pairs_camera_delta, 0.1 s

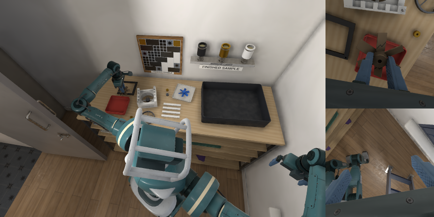R 537 281 695, 7 54 84, 74 53 -41, 110. L -285 -140 1146, 7 54 84, -4 84 -54, 25. Base. Camera 1055, -7 -54 -84

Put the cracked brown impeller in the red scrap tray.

R: position x=+0 y=+0 z=+0 | L: position x=-54 y=+26 z=+18 rotation rx=+0.1 ry=-0.2 rz=+0.0 grip=-24 | base forward=+0 left=+0 turn_left=+0.0
